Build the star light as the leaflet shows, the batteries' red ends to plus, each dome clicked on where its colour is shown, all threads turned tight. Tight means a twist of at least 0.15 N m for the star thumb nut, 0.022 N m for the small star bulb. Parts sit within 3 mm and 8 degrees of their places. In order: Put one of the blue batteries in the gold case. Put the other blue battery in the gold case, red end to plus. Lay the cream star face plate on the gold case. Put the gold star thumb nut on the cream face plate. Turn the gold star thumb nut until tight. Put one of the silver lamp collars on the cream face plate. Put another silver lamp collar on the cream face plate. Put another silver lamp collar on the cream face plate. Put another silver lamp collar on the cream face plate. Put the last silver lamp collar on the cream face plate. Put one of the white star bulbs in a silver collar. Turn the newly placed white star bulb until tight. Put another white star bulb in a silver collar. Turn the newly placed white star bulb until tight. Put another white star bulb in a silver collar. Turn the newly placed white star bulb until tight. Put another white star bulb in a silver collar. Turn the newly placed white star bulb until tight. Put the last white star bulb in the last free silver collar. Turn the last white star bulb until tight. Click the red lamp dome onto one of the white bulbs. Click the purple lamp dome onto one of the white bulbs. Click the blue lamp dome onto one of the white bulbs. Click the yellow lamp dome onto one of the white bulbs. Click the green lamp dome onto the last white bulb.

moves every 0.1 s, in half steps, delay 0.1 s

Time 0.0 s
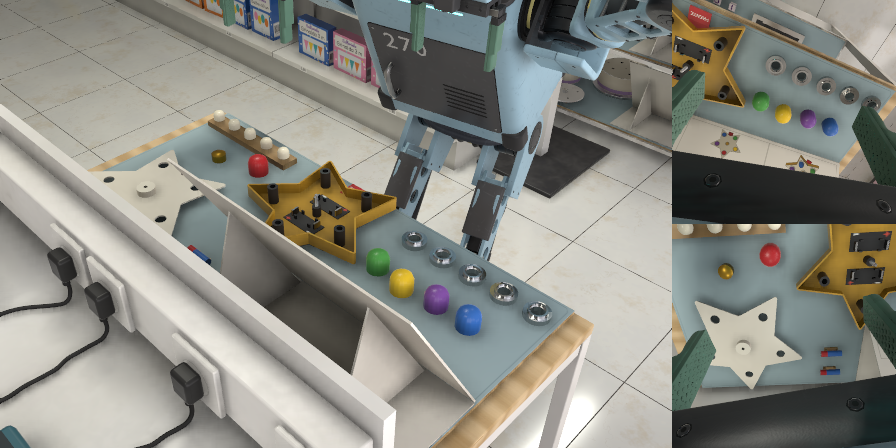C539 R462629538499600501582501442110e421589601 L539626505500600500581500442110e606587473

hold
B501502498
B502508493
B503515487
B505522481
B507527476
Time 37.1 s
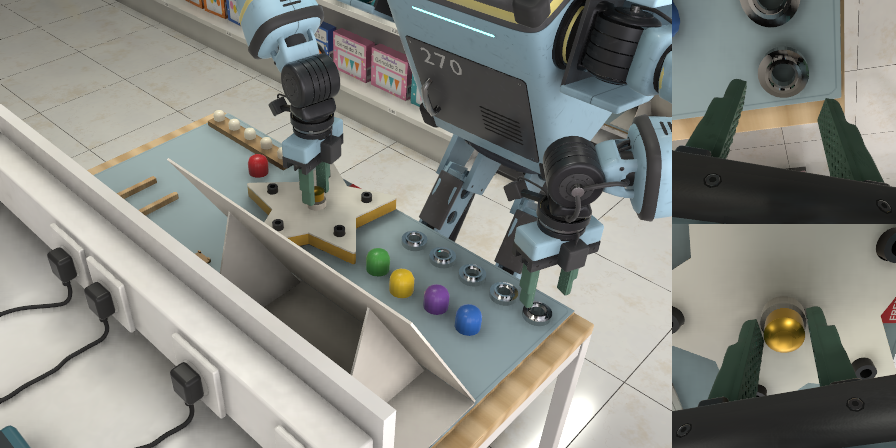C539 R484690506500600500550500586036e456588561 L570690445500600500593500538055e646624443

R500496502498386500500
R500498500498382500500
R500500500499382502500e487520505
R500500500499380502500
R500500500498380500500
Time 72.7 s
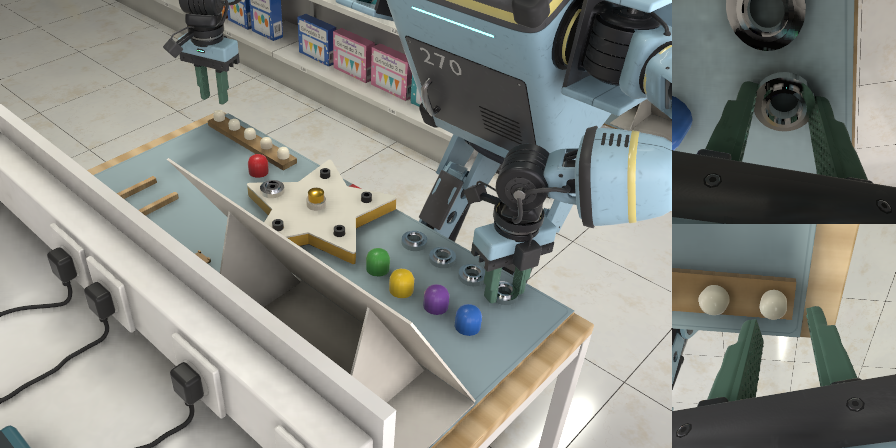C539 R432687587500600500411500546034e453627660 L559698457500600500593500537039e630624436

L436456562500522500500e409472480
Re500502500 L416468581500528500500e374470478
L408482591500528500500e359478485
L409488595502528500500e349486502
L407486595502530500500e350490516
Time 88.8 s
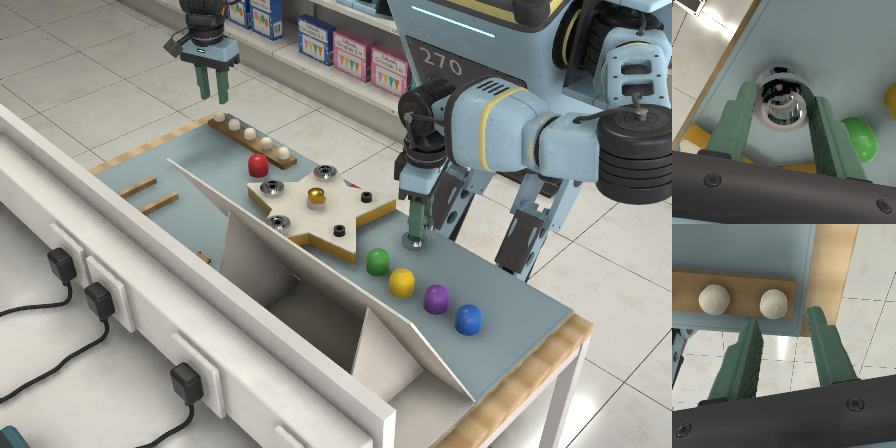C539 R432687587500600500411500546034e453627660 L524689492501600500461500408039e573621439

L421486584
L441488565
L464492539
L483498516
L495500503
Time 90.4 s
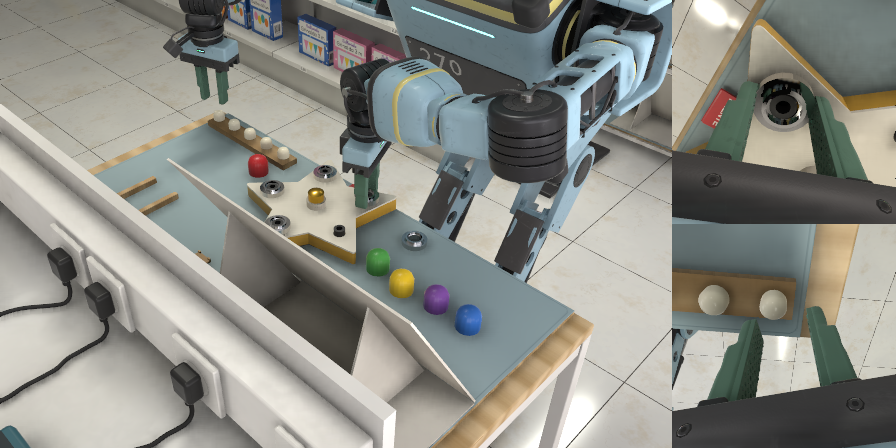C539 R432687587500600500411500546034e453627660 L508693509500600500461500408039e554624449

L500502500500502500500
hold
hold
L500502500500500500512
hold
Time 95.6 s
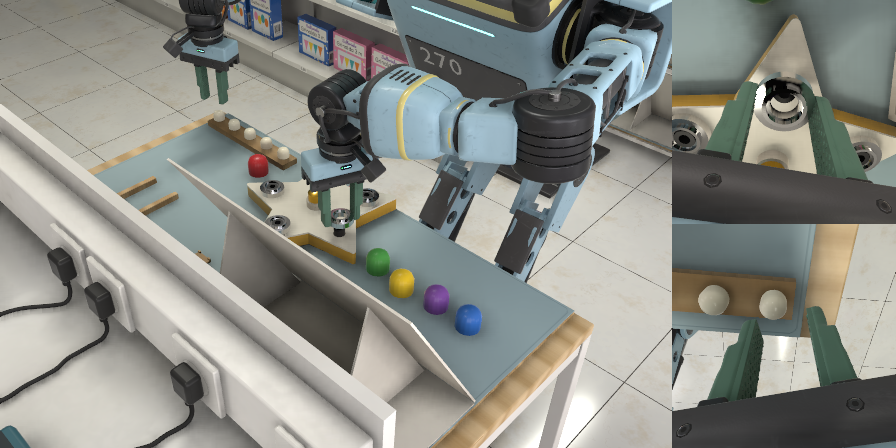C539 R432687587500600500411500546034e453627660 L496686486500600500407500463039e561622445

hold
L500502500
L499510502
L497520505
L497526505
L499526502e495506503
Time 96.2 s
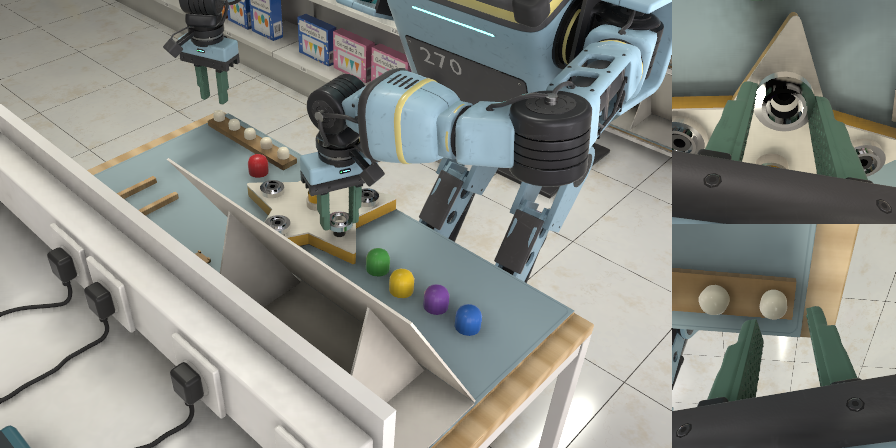C539 R432687587500600500411500546034e453627660 L496690487500600500407500463039e560624446

L500524500
L500518500
hold
hold
R500500500500488500500 L501502498500500500512
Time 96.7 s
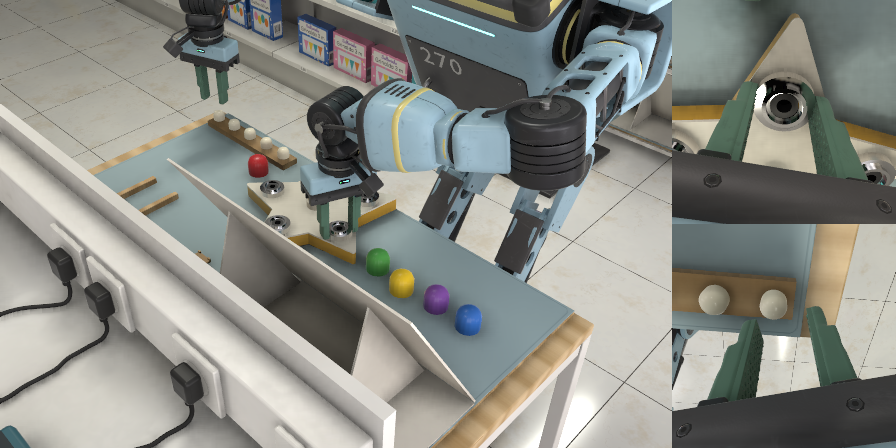C539 R432687587500600500411500546034e453627660 L496693487500600500407500463039e559625446

R500500500500470500500
R500500500500450500500 L502502500
R500500500500436500500
R500500500500444500500
R500500500500462500500 L500500500
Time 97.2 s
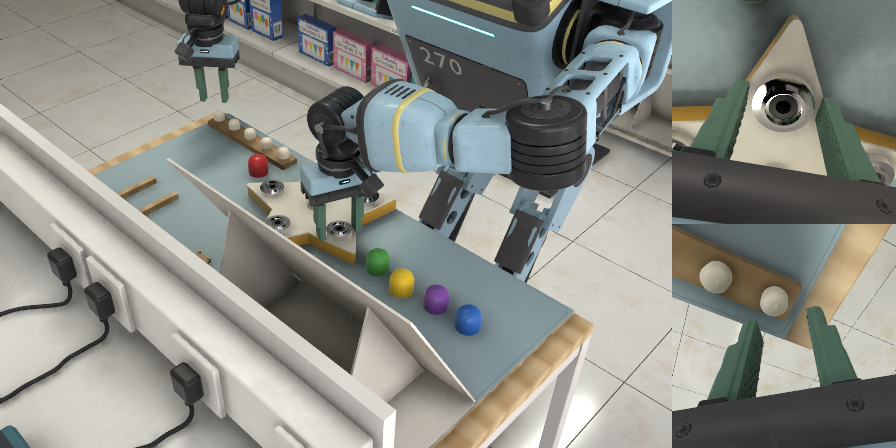C539 R432687587500600500400500508034e453627660 L496693486500600500407500463051e559625446

R500498500500480500500 L502486500
L505470497
R500500500 L528456477
L555452454
L577462435e589474459
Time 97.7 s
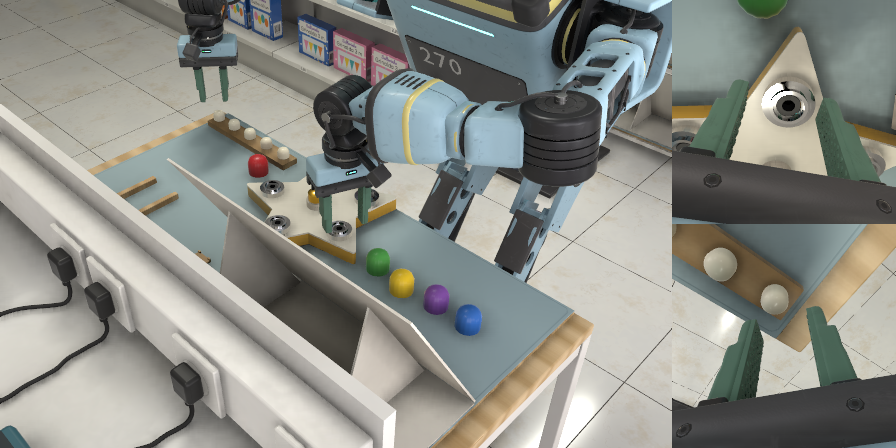C539 R432687587501600500400501496034e453627660 L500686483500600500407500463051e563622444

L588474426
L591482423
L593484423
L593484423e617494483
L593484423e616490494
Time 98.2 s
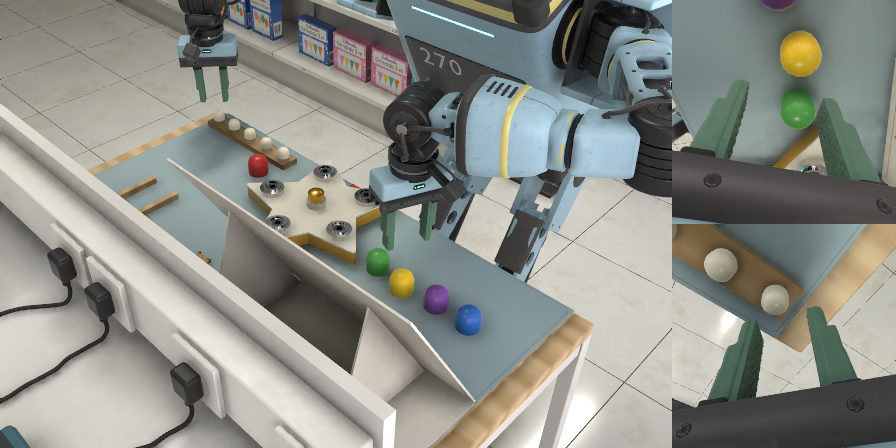C539 R432687587501600500400501496034e453627660 L526680461499600500407499463051e598618433

Re500502500 L590486426e609498501
L581488434
L561492453
L536490469
L517498486
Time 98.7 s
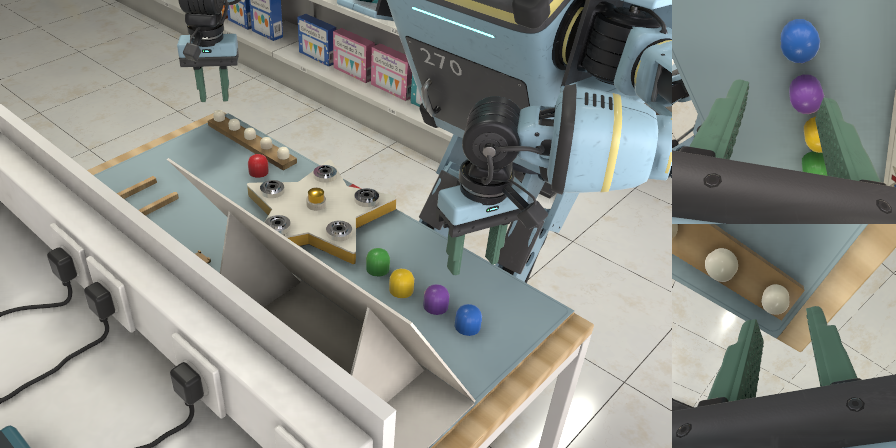C539 R432687587500600500400500496034e453627660 L544677447499600501407499463051e619619434

hold
hold
hold
R505508495
R510518489
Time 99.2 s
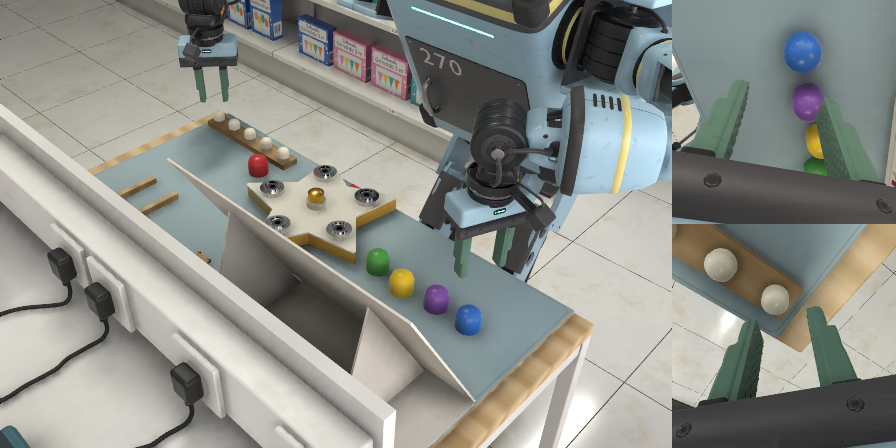C539 R432687587500600500400500496034e453627660 L545676446500600500407500463051e621619434

R508534490
R505544495
R502540500
R500526500
R500512500
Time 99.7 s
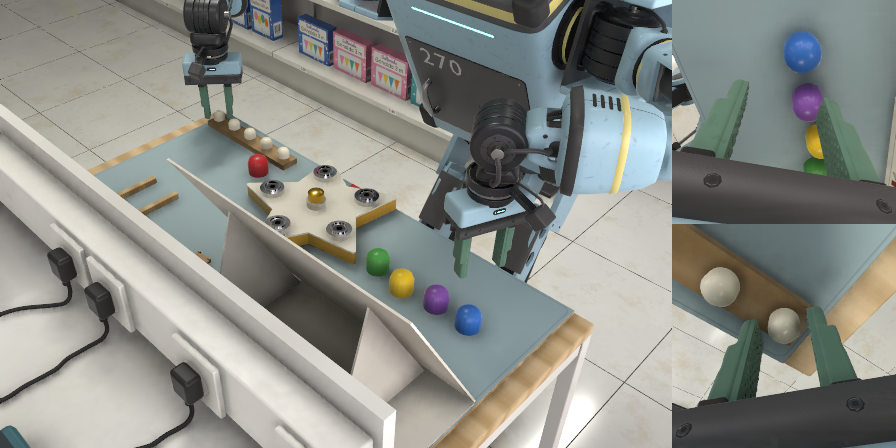C539 R433696585500600501400501496034e451627658 L545676446500600500407500463051e621619434

hold
hold
R500500500500500500484
hold
hold
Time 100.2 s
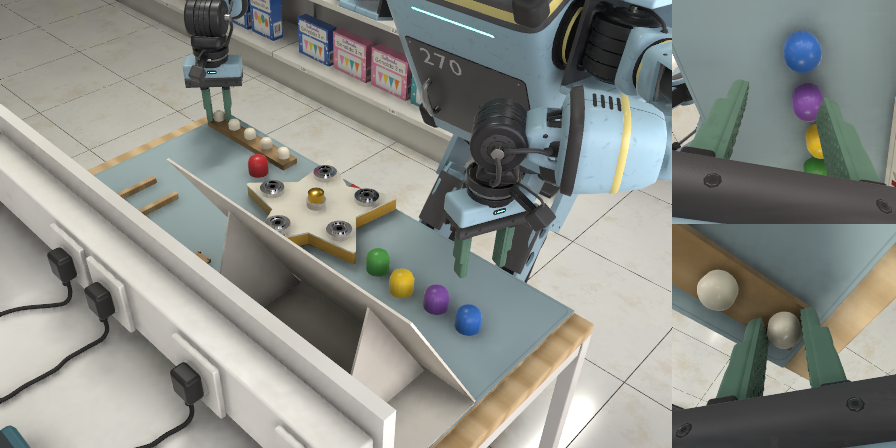C539 R433697585500600501400500496022e451627658 L545676446500600500407500463051e621619434

hold
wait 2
R500484500500496500500
R501464498500486500500
R512438481500458500500
R529426458500428500500
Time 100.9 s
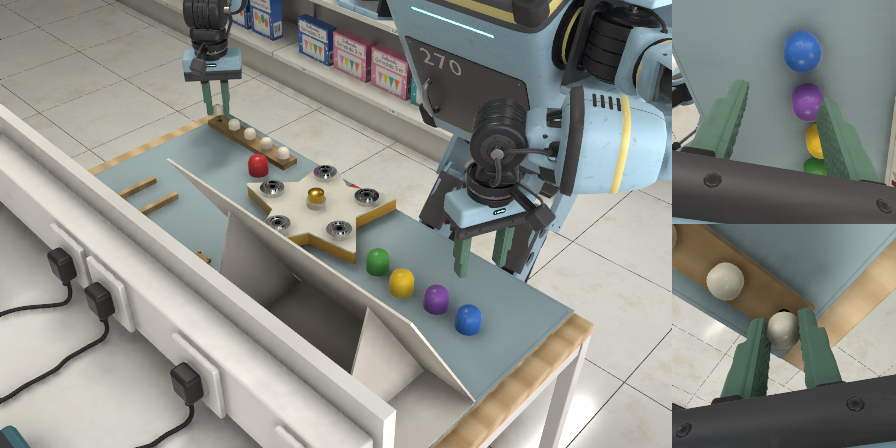C539 R434692584500600500401500488022e452627659 L545676446500600500407500463051e621619434

R547442428500410502500e458462442
R560468406500404500500e447448412 Le502496500
R566486394500402500500e446446391
R568492394500402500500e452456382
R570492393500402498500e462462371
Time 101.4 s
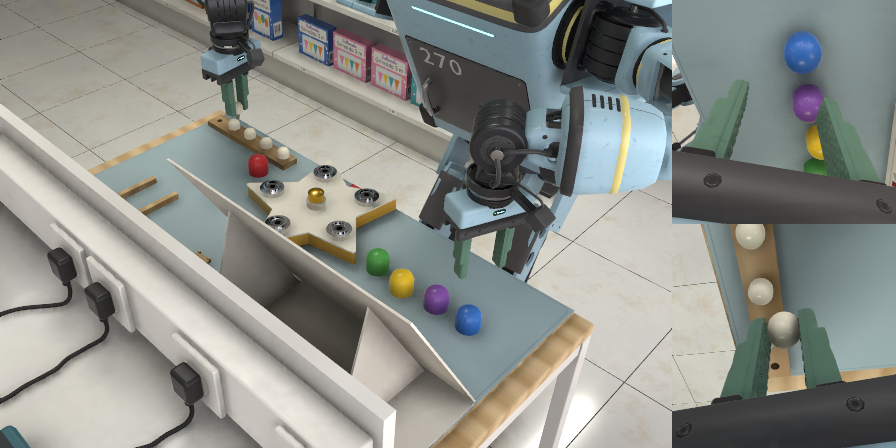C539 R449680559499600501453500412022e438614634 L545677446500600500407500463051e621619434

R570494393500402498500e473464367
R570496393498402499500e485472366
R569494392498402499500e496478367
R567492392498402499500e507486369
R568494394498402500500e517492371
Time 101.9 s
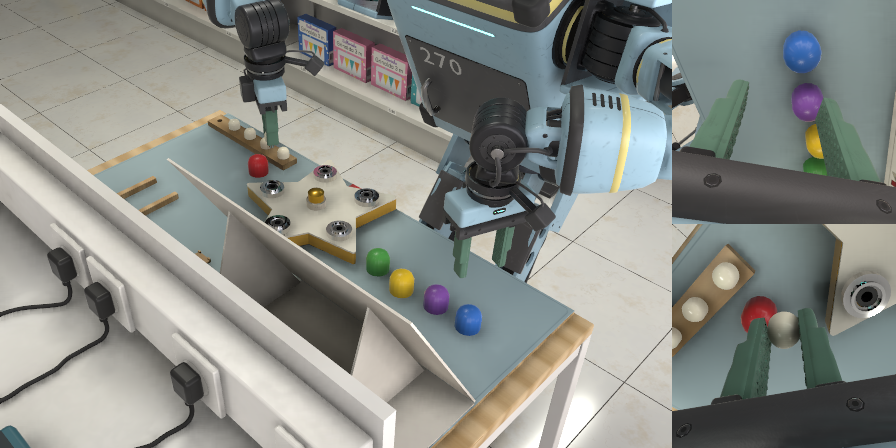C539 R466679533500600501534501406022e435608604 L545677446500600500407500463051e621618434

R568492394498402500500e526498375
R568494396498402500500e536504379
R568496394498402499500e543508385
R568494394498402499500
R565502401498406500500
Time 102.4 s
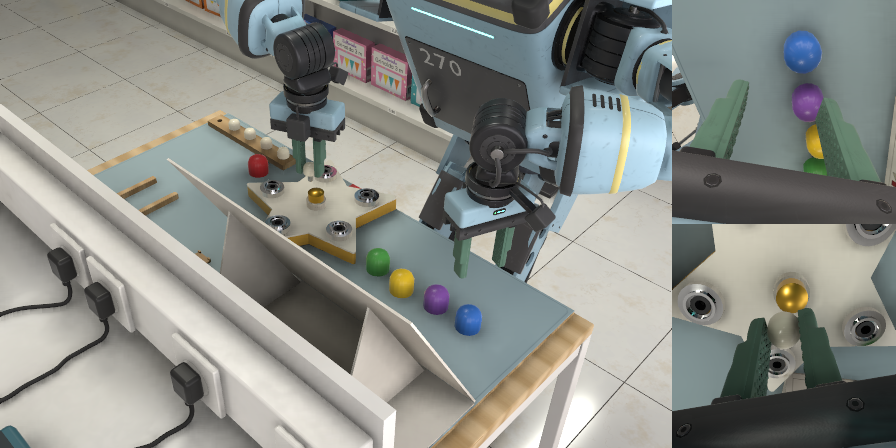C539 R486677501501600501598500479022e445608565 L545677446500600500407500463051e621619434

R557512411498414500500
R535524440498436500500
R514530472498460500500
R501520494498480500500
R498508500
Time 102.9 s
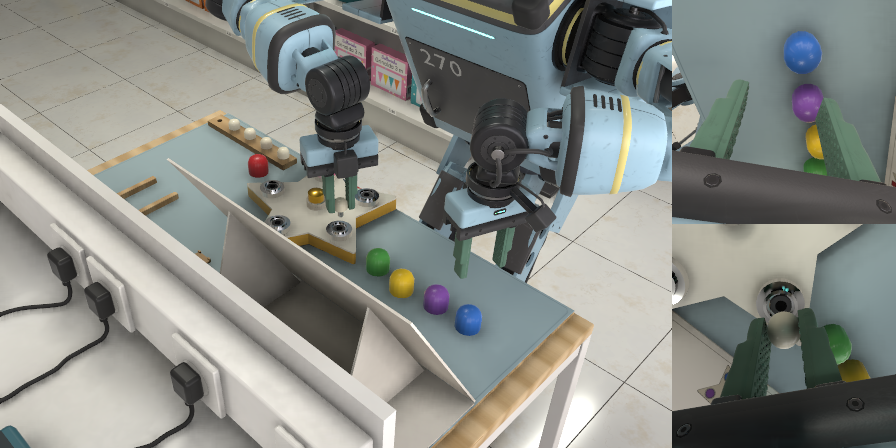C539 R494682487500600501595500530022e454615551 L545676446500600500407500463051e621619434

hold
hold
R498516499
R497530497
R497534497e503512495
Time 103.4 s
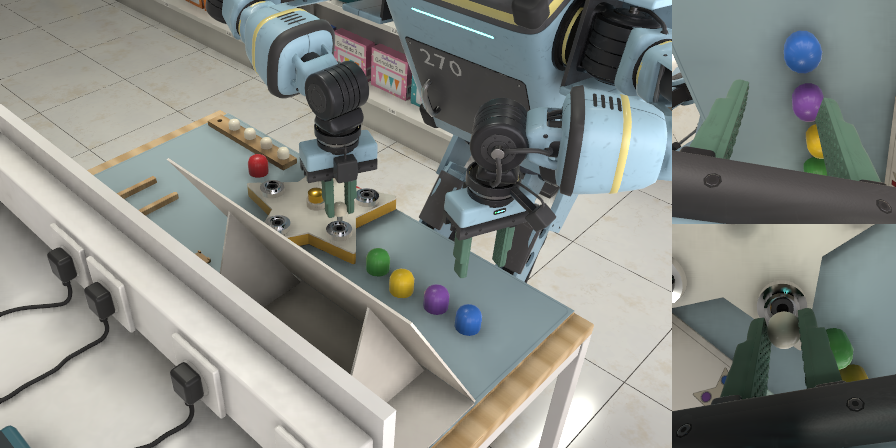C539 R494684487500600501595500530022e454615551 L545676446500600500407500463051e621619434

R500526498
R500514500
hold
hold
R500504500500548500500
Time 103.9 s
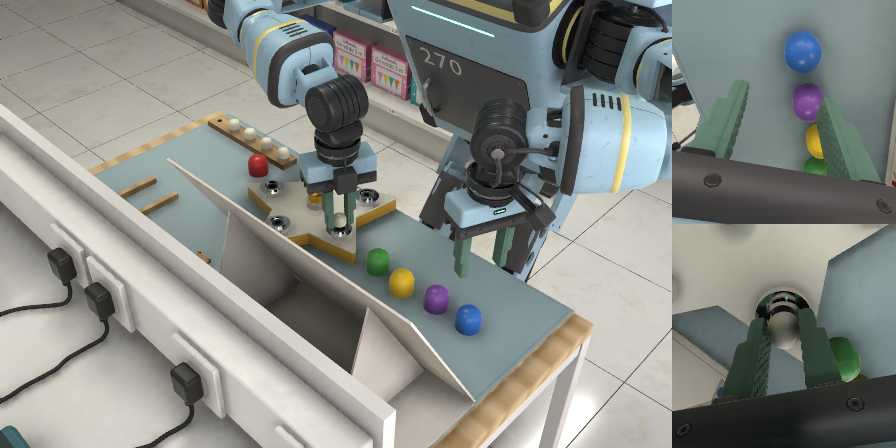C539 R494688487500600500595500530022e454617550 L545676446500600500407500463051e621619434

R500504500502598500500
R500504500501616498500
R498504500501618498500e502490500
R498504500502618500500
R498504500502618500500
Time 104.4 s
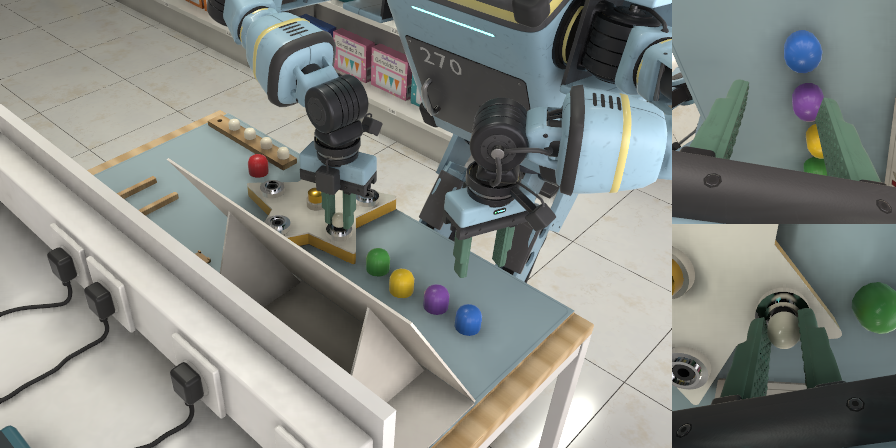C539 R494689487500600500577500437022e455615550 L545676446500600500407500463051e621618434

R498504500502618500500
R498504500502618500500e504486499
R498504500502618500500
R499504502502618500500
R499504502502618500500
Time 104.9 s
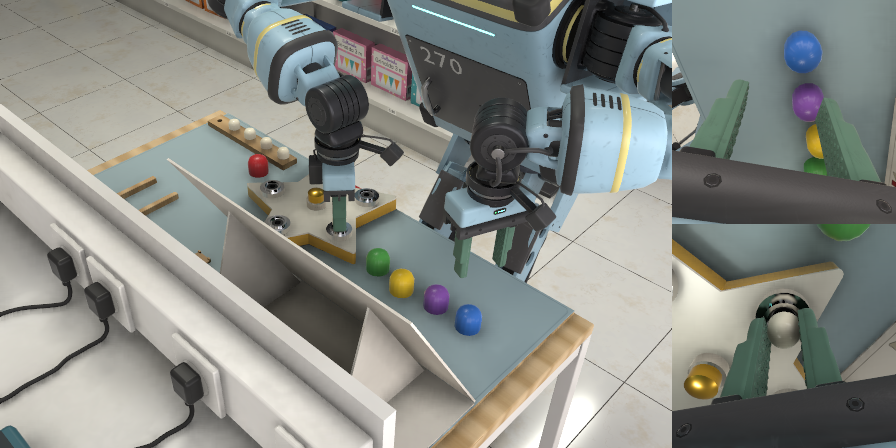C539 R494689487500600500480500402022e455612550 L545676446500600500407500463051e621618434

R499504502502618500500e504486499
R499504502502618500500
R499504502502618500500
R499504502502618500500e511482493
R499504502504618499500
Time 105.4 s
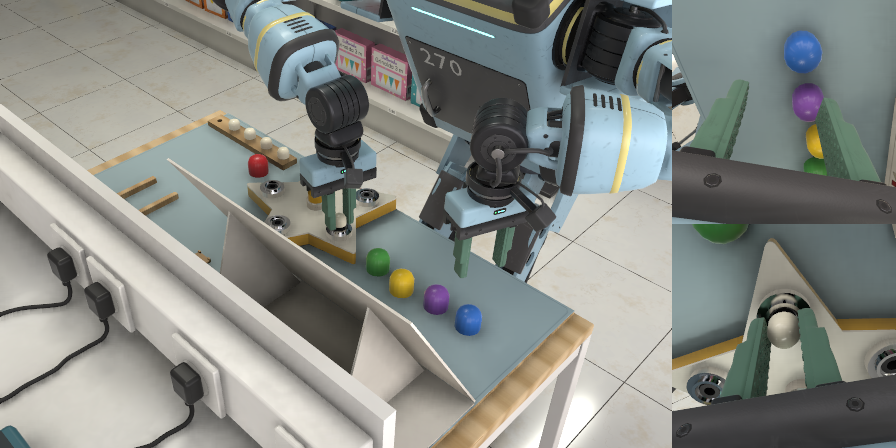C539 R494689487500600500404500472022e457608549 L545676446500600500407500463051e621619434

R499504502503618497500
R500504502502618500500
R500504502502618500500e513478495
R500504502502616500500
R500504502502616500500
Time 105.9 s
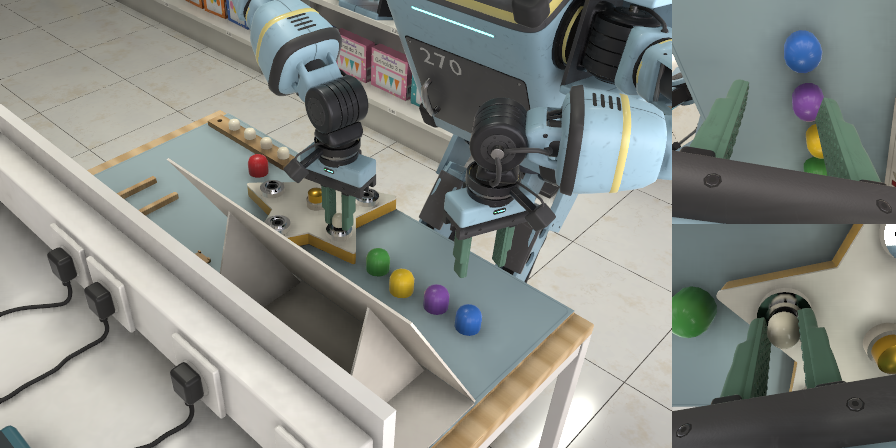C539 R494689487500600500424500565022e459604549 L545676446500600500407500463051e621619434

R500504502502616500500
R500504502501618498500e519474494
R500504502503618497500
R500504502504616499500
R500504502502608500500
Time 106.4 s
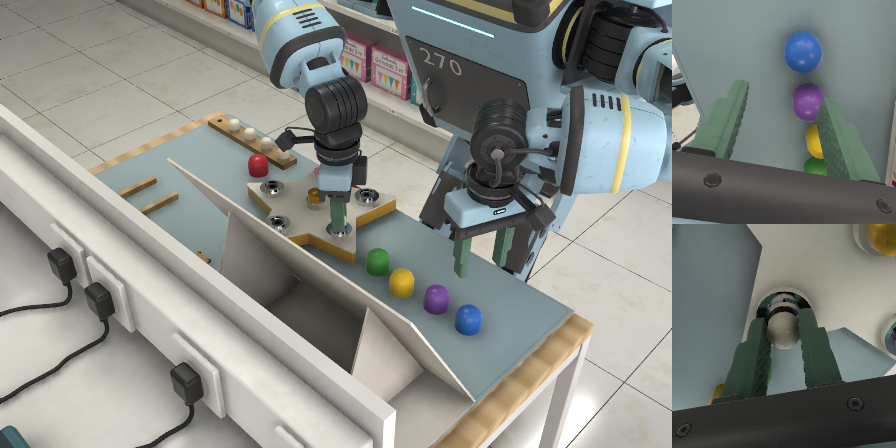C539 R494689487500600500521500598022e463598547 L545676446500600500407500463051e621619434

R500504502502570500500
R500504502502518500510
R500502502500454500507
R500498500500406500500
R500496500500386500500
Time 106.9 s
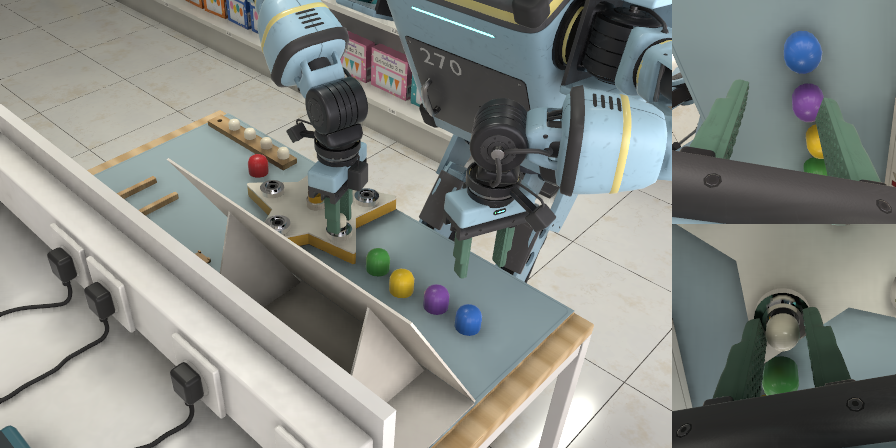C539 R494689487500600500527500596029e464597547 L545676446500600500407500463051e621619434

R500498500498382500500
R500498500498380500500e486520503
R500500500498380500500
R500500498498382500500
R500502500498380500500
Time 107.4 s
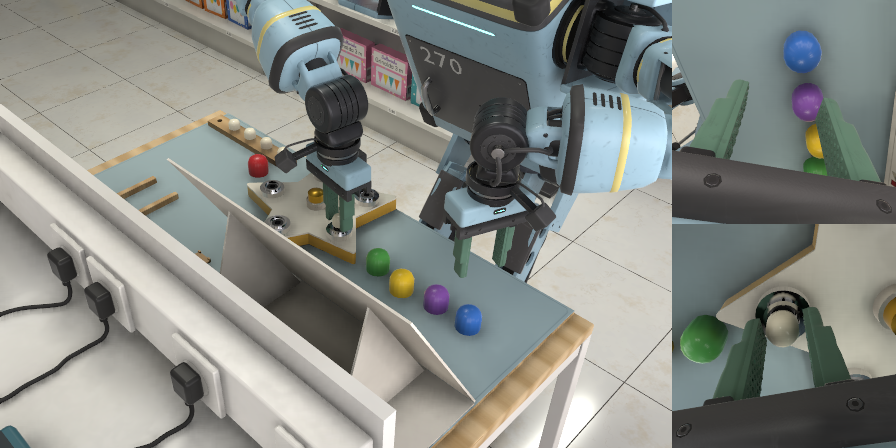C539 R494689487500600500434500575029e460602548 L545676446500600500407500463051e621618434

R500500500498380500500
R500500500498382500500e491516504
R500500500498382500500
R500498500498380500500
R500500500500380500500
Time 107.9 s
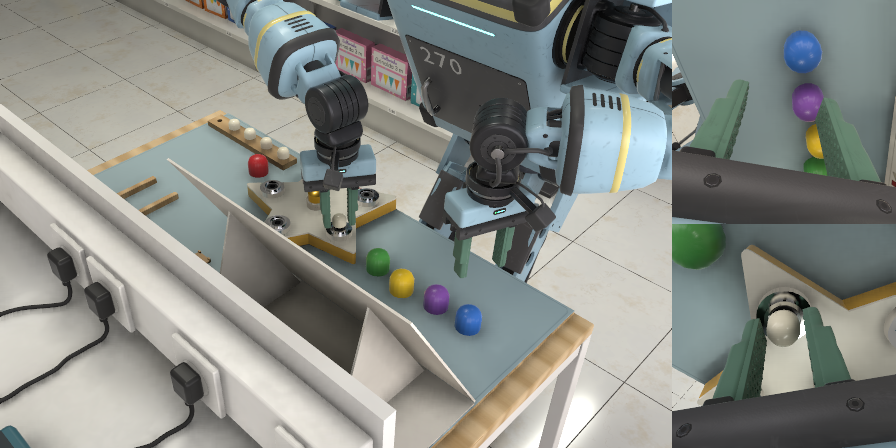C539 R494689487500600500407500463029e456609549 L545676446500600500407500463051e621618434

R500500500498380500500e496510501
R500502500498382500500
R500500500498382500500 L500500500
R500500500498380500500
R500500500498380500500
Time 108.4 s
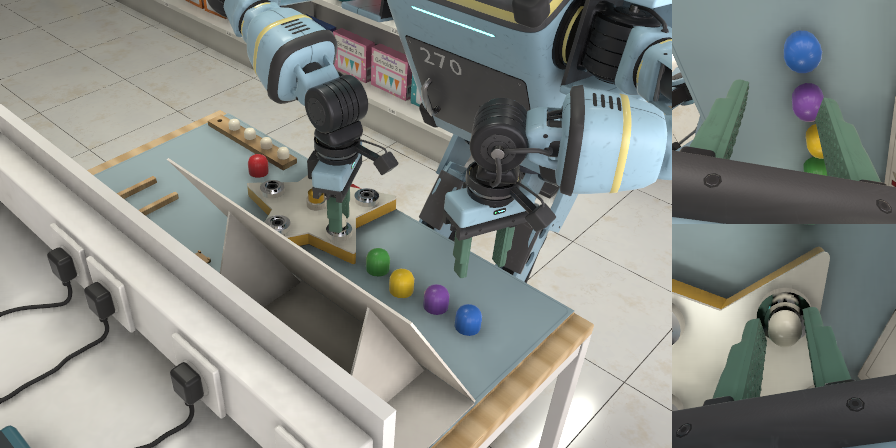C539 R494689487500600500492500400029e455613550 L545676446500600500407500463051e621619434

R500500500500382500500e498510500
R500500500500382502500
R500500500498380500500
R500502500498388500489
R498500500498432500500
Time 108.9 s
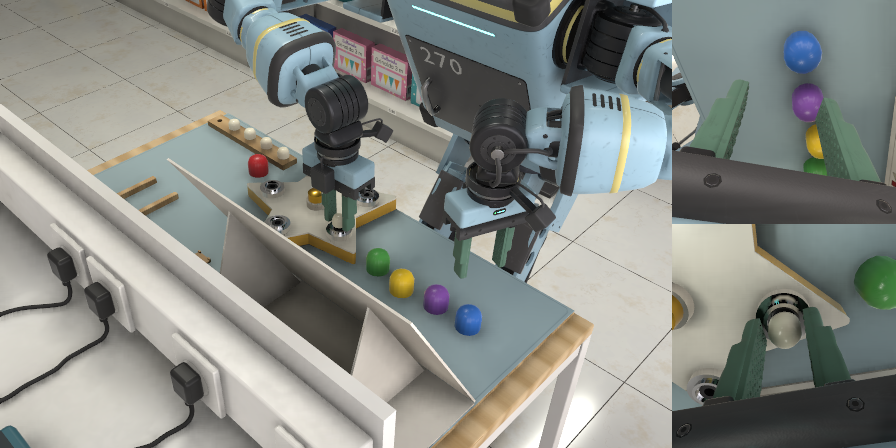C539 R494689487500600500585500447029e454617550 L545677446500600500407500463051e621618434

R500500500500476500500
hold
R498500500500500500500
hold
hold
R498500500500550500500e502488500
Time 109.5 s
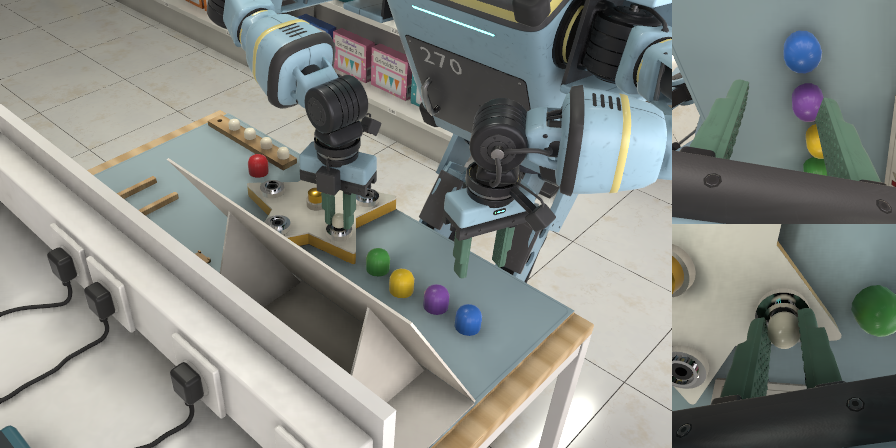C539 R494689487500600500590500457022e454617550 L545676446500600500407500463051e621618434

R498500500502600500500
R498500500502620500500
R498500500502622500500
R498500500502622500500e504484499
R498500500502622500500
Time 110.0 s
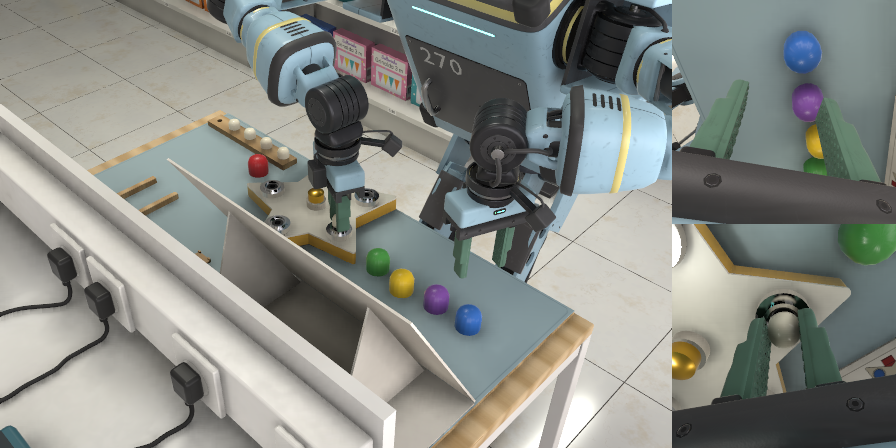C539 R494689487500600500511500401022e455614550 L545676446500600500407500463051e621619434

R499500502502622500500
R499500502502620500500e506480499
R499500502504620499500
R499500502504622499500
R499500502502622500500
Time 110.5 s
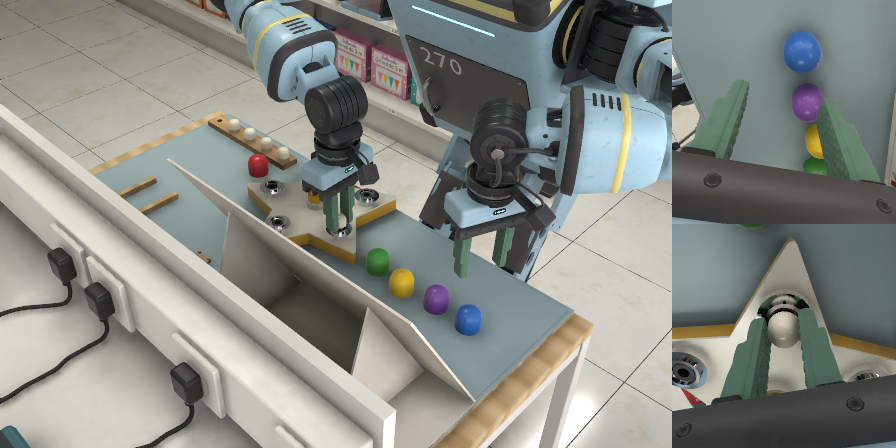C539 R494689486500600500416500446022e456610549 L545677446500600500407500463051e621618434

R499500502502622500500
R499500502504622499500e511476495
R499500502504620499500
R501500504504622499500
R501500504502620500500
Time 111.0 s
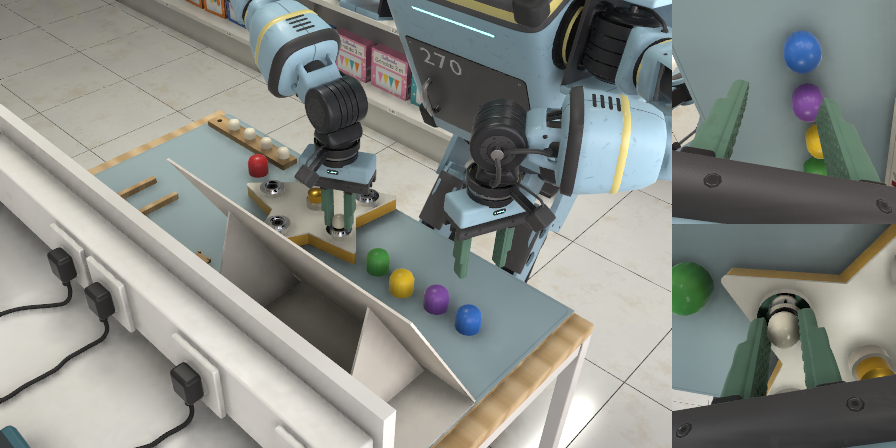C539 R494689486500600500409500543022e458606549 L545677446500600500407500463051e621619434

R500502502502620500500
R500502502504622499500
R500502502502620500500e521470493
R500502502502620500500
R500502502502620500500
